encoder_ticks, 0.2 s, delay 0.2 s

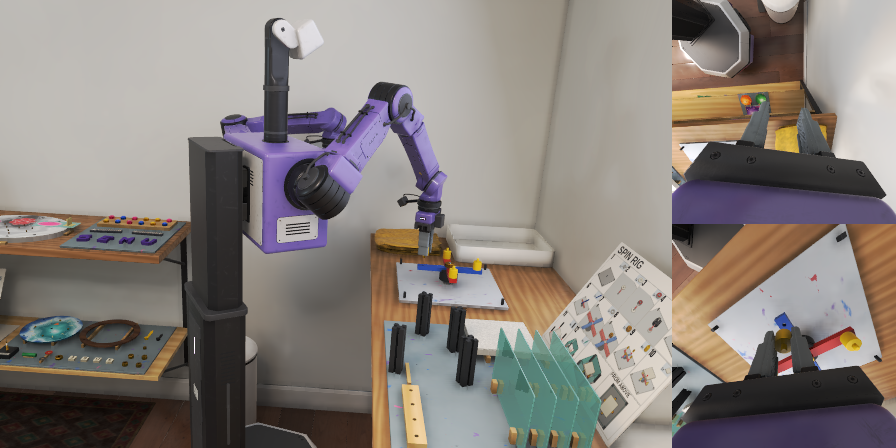R joints 139 -12 18 96 8 -49 91, 500 -74 113, 0 0 -100, 80 60 0, 22. L joints 152 84 40 125 -38 -120 34, 389 346 230, 0 0 -100, 71 70 0, 40. Torso joints 743. Base. Camera -494 -1383 666, 45 85 -29, 89 -45 5
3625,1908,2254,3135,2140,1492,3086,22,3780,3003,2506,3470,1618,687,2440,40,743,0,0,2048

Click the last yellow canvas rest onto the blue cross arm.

3615,1903,2253,3131,2138,1502,3096,0,3781,3003,2506,3470,1618,687,2440,40,743,0,0,2048
